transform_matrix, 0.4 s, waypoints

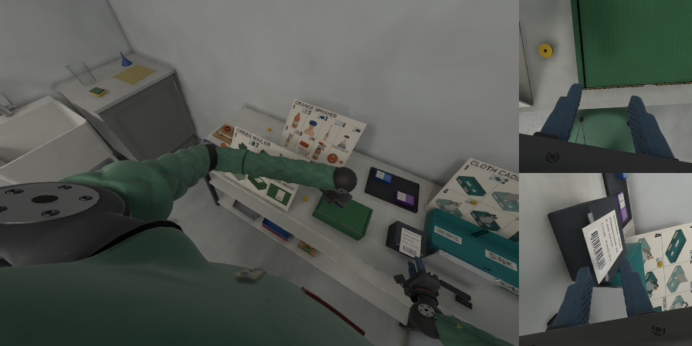R 491 -471 108, 92 -10 -37, 37 -4 93, 29. L 582 -107 180, 17 -7 -98, -43 -90 -1, 48. Base. Camera 128 23 896, 53 24 -81, 40 -92 -1
right matrix: 0.103 0.369 0.924 0.491 0.995 -0.040 -0.095 -0.471 0.002 0.928 -0.371 0.108; gripper: 0.029
left matrix: 0.885 -0.433 0.170 0.582 -0.426 -0.902 -0.075 -0.107 0.186 -0.006 -0.983 0.180; gripper: 0.048
base: 0.000 0.000 0.000

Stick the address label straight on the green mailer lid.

right matrix: 0.102 0.210 0.972 0.513 0.995 -0.022 -0.099 -0.472 0.000 0.978 -0.211 0.083; gripper: 0.025
left matrix: 0.827 -0.549 0.119 0.595 -0.543 -0.836 -0.077 -0.083 0.142 -0.001 -0.990 0.177; gripper: 0.030
